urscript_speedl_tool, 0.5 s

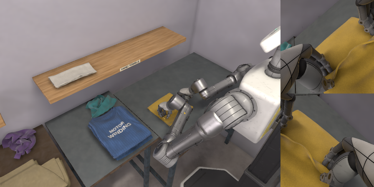R 306 1111 1117, 6 100 -6, -72 8 69, 18, tips 16 33 135, 25 68 135, 7 68 135, -11 68 132. L 176 1112 998, 5 100 -7, 58 -8 -81, 17, tips 16 -34 134, 25 -66 135, 7 -67 135, -11 -67 131. Base. Camera 1139, 0 67 74, 100 0 0

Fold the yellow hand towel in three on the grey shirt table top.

speedl(in_tool([-0.001, 0.011, -0.009, -0.29, 0.00, 0.00]), a=5) # right
rq_move(187) # right
set_thumb([-0.001, -0.010, 0.000]) # right
set_index([0.000, 0.010, 0.000]) # right
set_middle([0.000, 0.011, 0.000]) # right
set_ring([0.000, 0.012, 0.000]) # right
speedl(in_tool([0.000, -0.008, -0.008, 0.29, 0.00, -0.01]), a=5) # left
rq_move(188) # left
set_thumb([-0.001, 0.010, 0.000]) # left
set_index([0.000, -0.011, 0.000]) # left
set_middle([0.000, -0.011, 0.000]) # left
set_ring([0.000, -0.011, 0.000]) # left
set_base([0.000, 0.000, 0.000])
